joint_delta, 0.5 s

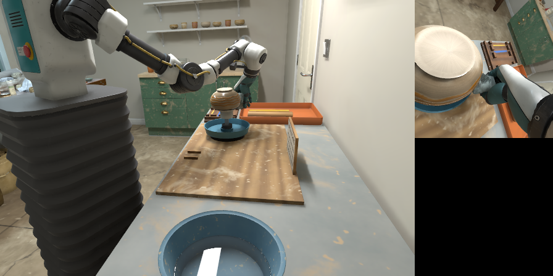R joints 46 18 63 38 -101 -71, 569 -336 126, -4 -21 -98, 37 90 -21, 0, tips 16 46 121, 22 58 125, 4 56 125, -13 51 122, -28 54 109. Torso joints 449. Base. Camera -405 -890 412, 73 58 -36, 60 -80 -5

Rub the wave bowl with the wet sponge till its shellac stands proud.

R514505452499509499500t502521489i498483493m500492496 B500500500
